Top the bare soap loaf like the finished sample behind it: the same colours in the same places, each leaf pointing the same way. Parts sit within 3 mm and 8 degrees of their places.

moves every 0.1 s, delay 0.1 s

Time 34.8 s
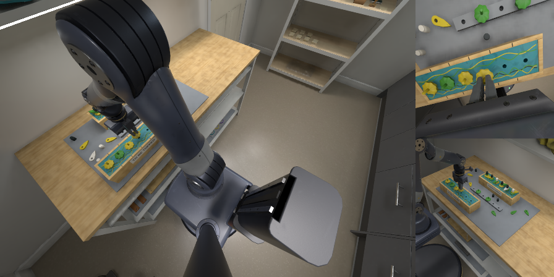C562 R411641329500600500557500582007e468528296

hold
R500500501
hold
hold
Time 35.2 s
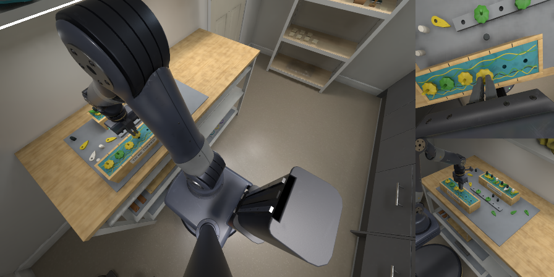C562 R411641329500600500557500582007e467529296

hold
hold
hold
hold
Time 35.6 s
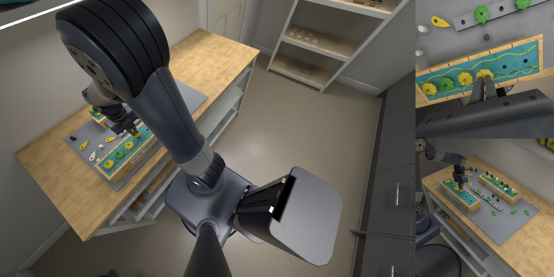C562 R411641329500600500557500582007e467529296

R501504500
R502509500
R502510500
R501509500
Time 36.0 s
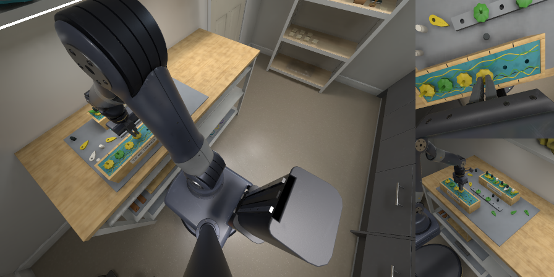C562 R412643329500600500557500582007e466529297

R500508500
R500508501
R501505501
hold
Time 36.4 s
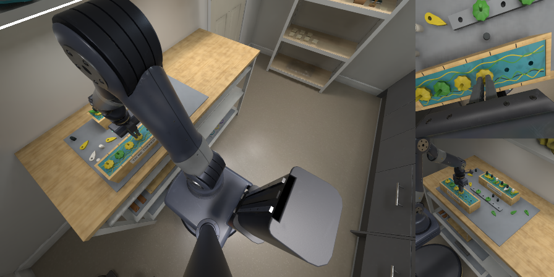C562 R411647329500600500557500582007e464530298

R501500500
hold
R501500500500500500511
hold
